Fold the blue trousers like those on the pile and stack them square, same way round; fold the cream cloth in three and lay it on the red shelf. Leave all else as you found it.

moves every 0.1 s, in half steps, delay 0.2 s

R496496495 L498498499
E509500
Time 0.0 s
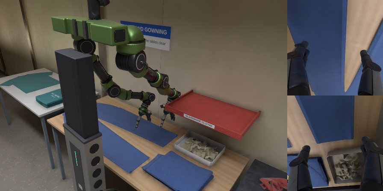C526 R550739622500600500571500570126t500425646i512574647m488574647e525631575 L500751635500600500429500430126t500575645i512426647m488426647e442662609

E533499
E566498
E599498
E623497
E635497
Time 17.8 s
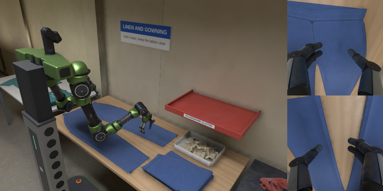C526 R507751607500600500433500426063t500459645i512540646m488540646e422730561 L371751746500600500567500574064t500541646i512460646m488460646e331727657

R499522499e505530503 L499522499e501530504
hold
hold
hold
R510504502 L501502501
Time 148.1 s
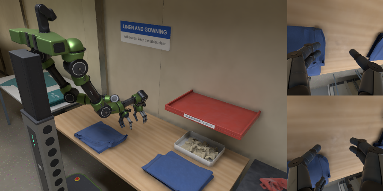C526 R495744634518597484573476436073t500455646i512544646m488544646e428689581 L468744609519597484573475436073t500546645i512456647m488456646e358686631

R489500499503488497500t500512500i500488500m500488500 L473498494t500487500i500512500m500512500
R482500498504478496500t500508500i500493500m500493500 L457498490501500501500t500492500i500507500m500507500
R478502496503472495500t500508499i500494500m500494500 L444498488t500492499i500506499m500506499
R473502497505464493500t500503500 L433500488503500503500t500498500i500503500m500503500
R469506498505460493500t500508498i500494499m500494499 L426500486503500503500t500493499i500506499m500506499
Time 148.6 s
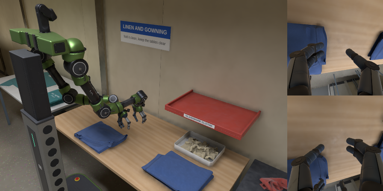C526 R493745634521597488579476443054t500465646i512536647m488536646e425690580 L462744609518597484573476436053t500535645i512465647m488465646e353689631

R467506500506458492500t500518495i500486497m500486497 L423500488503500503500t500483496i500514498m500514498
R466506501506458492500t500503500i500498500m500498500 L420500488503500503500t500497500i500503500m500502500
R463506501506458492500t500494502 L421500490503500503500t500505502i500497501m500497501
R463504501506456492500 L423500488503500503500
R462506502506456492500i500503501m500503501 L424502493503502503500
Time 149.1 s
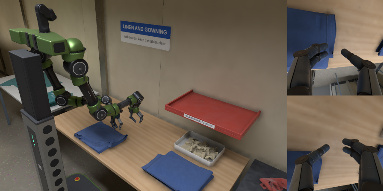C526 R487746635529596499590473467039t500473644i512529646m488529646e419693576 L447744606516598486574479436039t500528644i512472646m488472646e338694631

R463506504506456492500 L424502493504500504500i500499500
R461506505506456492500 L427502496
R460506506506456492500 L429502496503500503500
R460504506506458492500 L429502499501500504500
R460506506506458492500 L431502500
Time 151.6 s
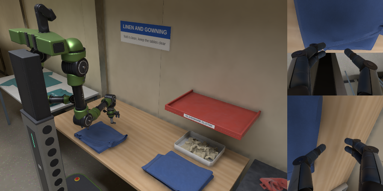C526 R439753652522585547522448583047t500468646i512532647m488532647e398697561 L381750618512599490574484435047t500532646i512469647m488469646e275688630

R448506525495458486500 L462510518
R448506525492458485500 L465510515
R443508526489460488500 L468510515
R439508530484462491500 L466512516499500499500
R433510533479464492500 L468514518
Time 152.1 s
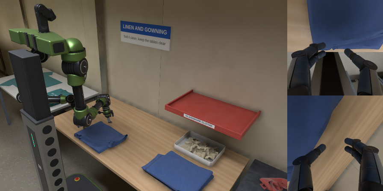C526 R427755658516586549491452587047t500468646i512532647m488532647e398697562 L373752622512599490574484435047t500532646i512469647m488469646e269685625

R430510536476464492500 L468514518
R430510536475464490500 L468514518
R430510536475464490500 L469516517
R434512534475464493500 L472516514
R439512533475464493500 L475516514
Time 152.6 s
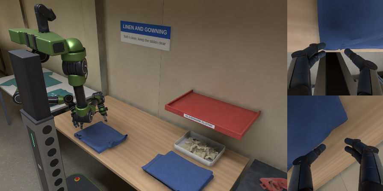C526 R413757665511592538465468588047t500468646i512532647m488532647e397696574 L366755626513599489574483435047t500532646i512469647m488469646e267682616

R444512531475464493500 L480516510
R450510525476462492500 L482514510499500499500
R462510520476462492500 L487514506
R472512514476464492500 L490516504
R482518510471470494500 L493524501
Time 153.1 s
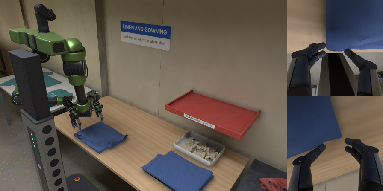C526 R402760671508597523441486580047t500468646i512532647m488532647e394692587 L362759629513598489574483435047t500532646i512469647m488469646e268681609

R491524505468476497500 L496530501
R496528504466482498500 L500534500
R500528503466486498500 L500534500
R500524503470490500500 L501530499
R500516500477492499500 L500522497
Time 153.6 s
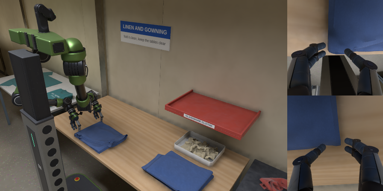C526 R400765673509600502428505569047t500468646i512532647m488532647e392686601 L361765629513598489574482435047t500532646i512469647m488469646e270682608

R500510497487496501500 L500514497
hold
R500500497
hold
hold
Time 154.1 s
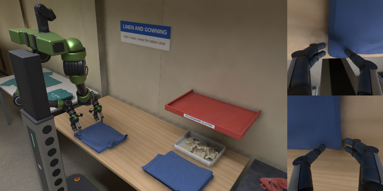C526 R399768673509599492425512566047t500468646i512532647m488532647e391682609 L361768629513598488574482435047t500532646i512469647m488469646e271683608

hold
hold
L500500497
R502498496 L502500496
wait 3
R500502497 L500502497
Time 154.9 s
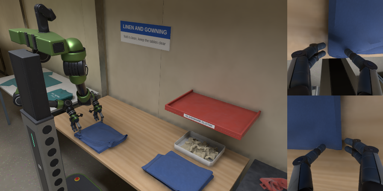C526 R400768672509599492426512566047t500468646i512532647m488532647e391682609 L361768629513598488574482435047t500532646i512469647m488469646e271683609

R500506497 L500504497
R500508497 L500508497
R500512497 L501510499
R500514497 L501514499
R500516497 L503514500
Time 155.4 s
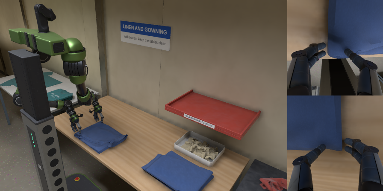C526 R400769672509599492426512566047t500468646i512532647m488532647e391682609 L361769629513598488574482435047t500532646i512469647m488469646e271683609

R501516499 L501516499
R501514499 L501514499
R501512499 L501512499
R500508497 L501508499
hold
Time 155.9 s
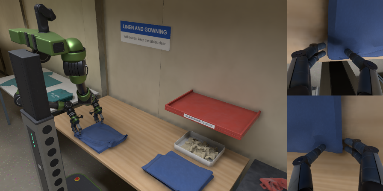C526 R400773673509599492425512566047t500468646i512532647m488532647e391680612 L362772629513598488574482435047t500532646i512469647m488469646e272684610

R500502497
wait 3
Lt500501499
R500500497 L500502497
R500502497
R500504497
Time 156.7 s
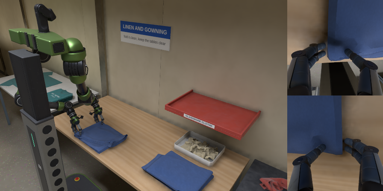C526 R400773672509599492426512566047t500468646i512532647m488532647e391680612 L362773629513598488574482435048t500533645i512469647m488469646e273684610

R500506497 Lt500499501
R500506497 L500502497
R501504499
R501504499 L500502497
R502506496 L500502497
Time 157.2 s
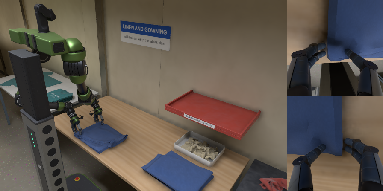C526 R400775672509599492426512566047t500468646i512532647m488532647e390679613 L362773629513598488574482435047t500533646i512469647m488469646e273684610

R502506496
R502506496 L500504497
hold
R502504496
L501502499
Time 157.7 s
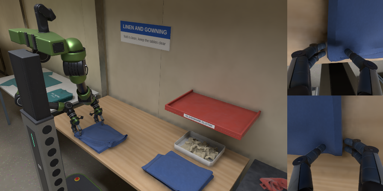C526 R400775672508599493425511566046t500467646i512531646m488531646e391679614 L362774629513598488574482435047t500533646i512469647m488469646e273684610

R502502496499500499500 L501502499
Rt500499500
L500502497
R502504496i500502501
Rm500502501 L500502497t500500499
hold
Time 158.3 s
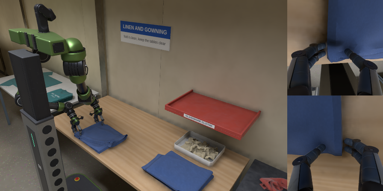C526 R400775672509599492425512566047t500467646i512531646m488531646e390678614 L362774629513598488574482435047t500533646i512469647m488469646e273684610

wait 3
R503504495500500500500t500501500 L501502499501500501500
R503504495501500501500i500503501 L501502499503500503500t500501501
R503504495503500503500m500503501 L501504499504500504500
R502504496504500504500i500503500 L501504499504500504500
R502504496504500504500m500503500 L501504499505502506500
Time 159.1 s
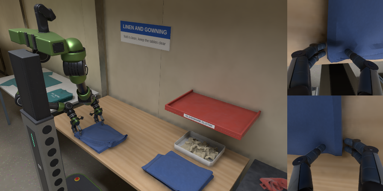C526 R400775672507599493425510566047t500467646i512531647m488531647e391680613 L362775629512599489574484435047t500533645i512469646m488469646e273684612

R502504496504500504500 L501502499505502506500
Li500499500
R500502497503500503500 L500502497503500503500
L500504497
Rt500499500i500499500m500501500
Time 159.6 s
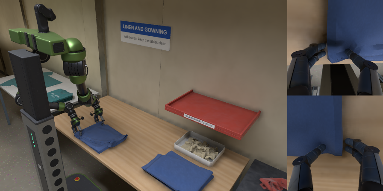C526 R400775672505600495425507566048t500468645i512533647m488533647e392682610 L362775629509599492574488434048t500533645i512468646m488469646e272685614

R502504496m500499500 Lt500500501
Ri500498500m500498500
hold
Rm500498500
Rm500498500
Lt500500499
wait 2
Rt500504500i500496500m500495500 L500502497t500496500i500504500m500504500
Ri500495500 Li500505500m500505500
R503504495t500504500i500495500m500495500 L502502496
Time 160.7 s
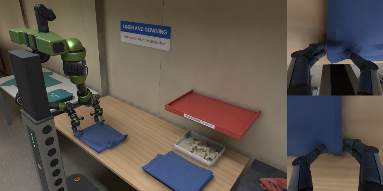C526 R400775672505600496425506566046t500468645i512531647m488531647e392682609 L362775629509599492574488434046t500532645i512469646m488469646e272685614

R503504495t500504500i500495500m500495500 L502502496t500496500i500505500m500505500
R505504493t500505500i500495500m500495500 L503502495t500496500i500505500m500504500
Ri500495500m500495500 Lt500496500m500504500
R505504493t500504500i500495500m500495500 L503504495t500496500i500505500m500504500
Rt500504500i500495500m500495500 L503504495t500496500i500505500m500504500
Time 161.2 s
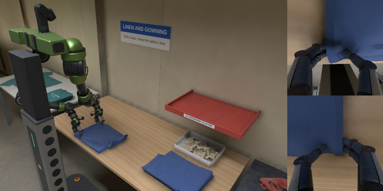C526 R401775672505600496425506566035t500471645i512524647m488523647e392682609 L363775628509599492574488434036t500529645i512476646m488476646e272685616

R505504493t500504500i500494500m500495500 L503504495t500496500m500504500
R505504493t500504501i500494500m500494500 L503502495t500496500i500505500m500504500
R505504493t500504500i500494499 Lt500496500i500505500m500504500
R505504493t500505500i500493499m500494499 L503504495t500496500i500505500m500505500
R505504493t500505500m500494500 L503504495t500496500i500505500m500505500
